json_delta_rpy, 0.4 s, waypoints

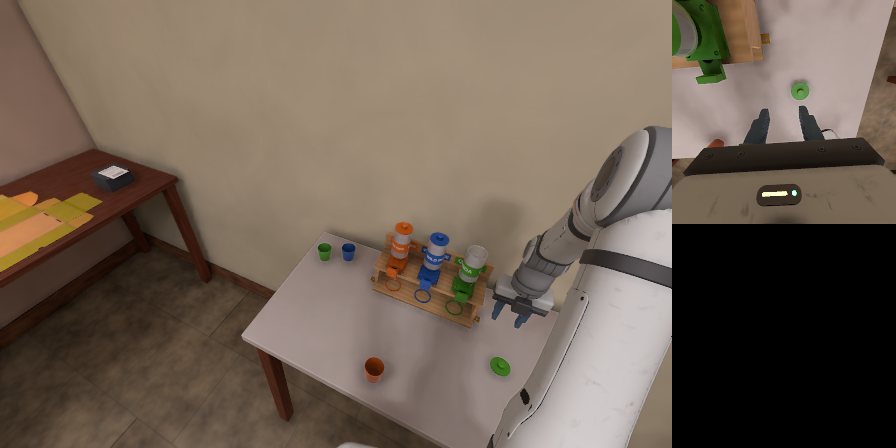R 507 -172 183, -1 0 -100, -27 -96 0, 42. Base. Camera 7 166 856, 75 14 -65, 19 -98 0

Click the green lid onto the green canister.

{"arm": {"position": {"x": -34.2, "y": -35.3, "z": -124.8}, "rotation": {"roll": -0.2, "pitch": 0.0, "yaw": 0.0}}}
